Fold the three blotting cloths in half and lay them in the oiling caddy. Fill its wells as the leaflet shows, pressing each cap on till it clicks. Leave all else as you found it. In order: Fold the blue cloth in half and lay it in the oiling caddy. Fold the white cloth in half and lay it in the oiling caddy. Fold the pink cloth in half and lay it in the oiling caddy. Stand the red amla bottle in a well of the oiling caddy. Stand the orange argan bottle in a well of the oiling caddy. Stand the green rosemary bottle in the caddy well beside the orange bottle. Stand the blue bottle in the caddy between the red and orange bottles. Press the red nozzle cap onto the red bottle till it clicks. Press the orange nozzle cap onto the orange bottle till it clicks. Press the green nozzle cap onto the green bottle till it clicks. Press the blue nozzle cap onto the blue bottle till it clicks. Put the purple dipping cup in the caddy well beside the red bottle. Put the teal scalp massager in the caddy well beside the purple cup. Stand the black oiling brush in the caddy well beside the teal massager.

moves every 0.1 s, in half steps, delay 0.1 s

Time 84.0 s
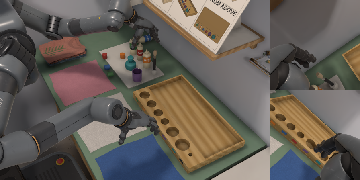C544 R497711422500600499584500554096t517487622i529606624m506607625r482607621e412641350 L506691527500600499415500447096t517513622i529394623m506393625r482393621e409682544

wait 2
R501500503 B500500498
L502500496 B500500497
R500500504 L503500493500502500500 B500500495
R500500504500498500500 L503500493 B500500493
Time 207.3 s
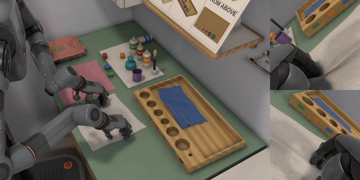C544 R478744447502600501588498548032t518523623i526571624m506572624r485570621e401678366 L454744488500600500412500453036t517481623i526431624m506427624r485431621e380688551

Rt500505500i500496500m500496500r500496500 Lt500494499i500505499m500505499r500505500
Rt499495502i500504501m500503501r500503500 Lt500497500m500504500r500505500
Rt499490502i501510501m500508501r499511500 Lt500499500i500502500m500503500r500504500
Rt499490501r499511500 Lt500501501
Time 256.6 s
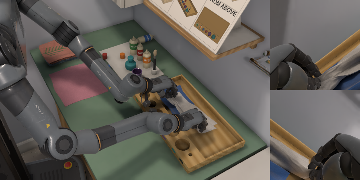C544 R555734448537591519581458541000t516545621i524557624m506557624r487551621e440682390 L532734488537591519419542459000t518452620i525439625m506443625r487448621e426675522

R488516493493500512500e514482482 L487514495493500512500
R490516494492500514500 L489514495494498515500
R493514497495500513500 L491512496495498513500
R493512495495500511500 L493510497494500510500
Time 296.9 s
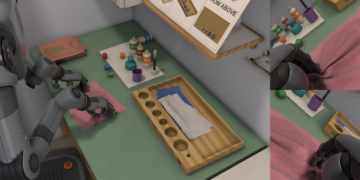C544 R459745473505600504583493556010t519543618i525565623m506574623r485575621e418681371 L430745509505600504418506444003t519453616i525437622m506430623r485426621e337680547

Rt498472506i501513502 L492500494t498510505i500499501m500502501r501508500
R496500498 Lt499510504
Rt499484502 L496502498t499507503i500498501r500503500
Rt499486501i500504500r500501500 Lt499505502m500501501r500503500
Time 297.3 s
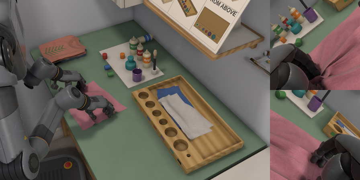C544 R459745473506600504583493556036t517524622i526575624m506578624r485577621e417681371 L429744509506600504418507444011t518462621i525437623m506433623r486435621e336679547

Rt499485501 Lt499505502i500498501m500500501
Rt499485501
Rt499486501i500505501 Lm500501500r500501500
Rt499487500 Lt499505501r500501500
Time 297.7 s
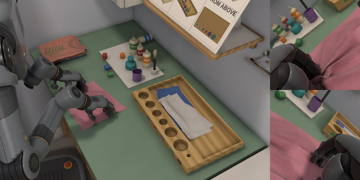C544 R459744473506600504583493556043t517518623i526576624m506578624r485578621e418680371 L429744509506600504418507444013t518464622i525435624m506433624r486438621e336679547

Rt499487500 Lt499506501
Ri500505500
hold
Rt500488500
Ri501506500r500501500
Rt500481499i501513500m500506500r499506500 L498502499t499510503i500495502m500495501r500495502
R497506497t500474498i502521499m500512500r499512500 Lt499525504i502483503m500479503r499483504
R497502497t500466496i503529498m500517500r499516500 L498500499t500540502i503468501m500467502r497467503
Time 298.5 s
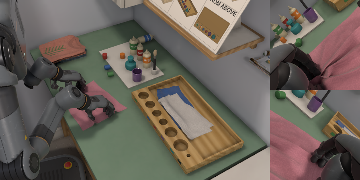C544 R459744473506600504583493556047t517515623i526577624m506579624r484580621e418680371 L429744509506600504418507444015t517466622i525434624m506434624r486438621e336679547

R497500497t500463492i504536495m500518500r498517500 L498498499t500544499i503468498m500465499r497466500
R499500497t500465488i503531493m500518500r499514500 L496498498t500544494r498476498
R500492500t500482492i500505500r499509500 L496496498t501534490i501488497r499485497
R500488500t500505503i499495503r499507500 L500492500r499491497
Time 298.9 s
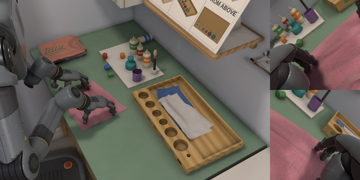C544 R459744473505600504583493556096t517481619i529608622m506598625r483597621e417680371 L429743509505600503418506444082t517499625i528402625m506400626r483405624e336679547

R500490500t499511505i499492504r500505500 L500490500t500501500
R500490500t499514506 L502488501501500498500t499492504e503498508
R498490499501500498500 L502488501t499490505
R496490498502500496500 L502488501503502497500
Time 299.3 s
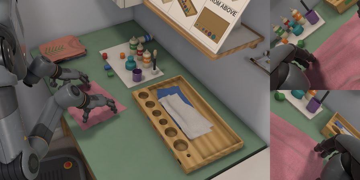C544 R459742473506600504583493556096t517483620i529607623m506607625r482607621e418680370 L429741508506600504418507444096t517519619i529394623m506393625r482394621e336679548

R494492498502500496500 L502490501t500498501
R495494496503500497500t500501501 L502492501502500496500
R495494496 L504494502
R493494495501500498500 L504496502501500498500
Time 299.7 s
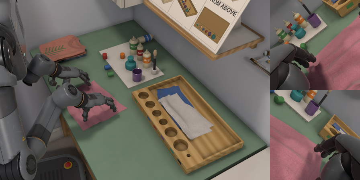C544 R458740472508599506582490556096t517486621i529607623m506607625r482607621e416679369 L429739509508600505418510444096t517514622i529394623m506393625r482393621e336678548

R492496494501500498500 L507496505503500499500
R490498494502500496500e497494492 L508498506503500497500
R490498494 L510500506
R490498494501500498500 L510500506501500498500
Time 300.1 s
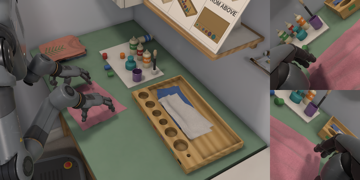C544 R456739471510599507582488556096t517487622i529607623m506607625r482607621e415678367 L431738510510599507418512444096t517513622i529394623m506393625r482393621e336679548

R492500494503500499500 L508500506501500498500
R495500496 L507500505501500498500
R497500497501500498500 L503500503501500498500
R498504499 L500504500
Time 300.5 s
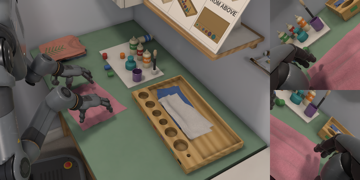C544 R454738470511599508582486556096t517487622i529607623m506607625r482607621e413677365 L433738511511599507418513445096t517513622i529394623m506393625r482393621e337679549

R500508500 L500508500
R500508500 L500510500
R500508500 L500510500
R500508500 L500508500
